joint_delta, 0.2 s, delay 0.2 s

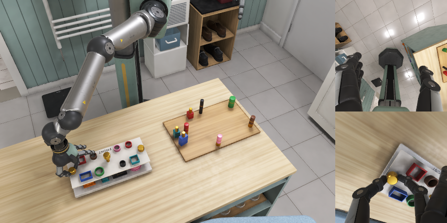R joints 58 121 -124 42 -50 55 -37, -171 -848 87, 1 0 -100, 44 90 0, 20, tips 0 -17 145, 23 104 128, 0 21 149, -23 102 129. L joints 143 10 -119 97 -67 49 -96, 484 28 315, 0 0 -100, 0 -100 0, 126, tips 0 76 145, 23 -74 147, 0 -74 147, -23 -74 147. Torso joints 725. Base. Camera 256 -1425 1122, -6 66 -75, 100 10 0

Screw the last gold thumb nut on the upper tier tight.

R584462502381343476840486t500508497i500499501m500495499r500500500 L500500499500500500499500 B500500500
